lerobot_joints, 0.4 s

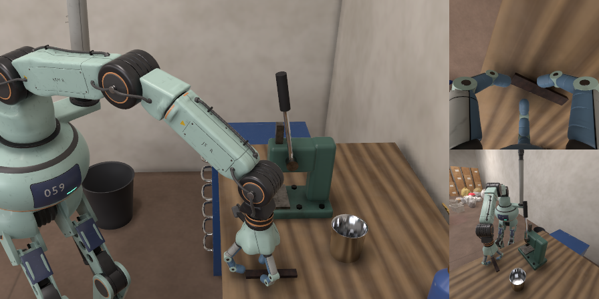R joints -13 65 50 -2 57 -29, 630 159 14, -1 0 -100, 73 68 0, 47, tips 0 -32 133, 27 16 132, -27 16 132. Torso joints 269. Camera 1106 -455 825, -58 62 -53, 73 68 0
{"j1.pos": -13.3, "j2.pos": 65.2, "j3.pos": 50.4, "j4.pos": -1.8, "j5.pos": 56.8, "j6.pos": -29.0, "grip.pos": 33, "thumb_x.pos": 0.0, "thumb_y.pos": -31.8, "thumb_z.pos": 132.7, "index_x.pos": 27.1, "index_y.pos": 15.7, "index_z.pos": 132.1, "middle_x.pos": -27.1, "middle_y.pos": 15.8, "middle_z.pos": 132.1, "t1.pos": 268.6}

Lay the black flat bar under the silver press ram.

{"j1.pos": -13.3, "j2.pos": 68.4, "j3.pos": 47.7, "j4.pos": -1.8, "j5.pos": 56.2, "j6.pos": -29.0, "grip.pos": 33, "thumb_x.pos": 0.0, "thumb_y.pos": -31.9, "thumb_z.pos": 132.8, "index_x.pos": 27.6, "index_y.pos": 16.0, "index_z.pos": 132.1, "middle_x.pos": -27.5, "middle_y.pos": 15.9, "middle_z.pos": 132.1, "t1.pos": 268.6}
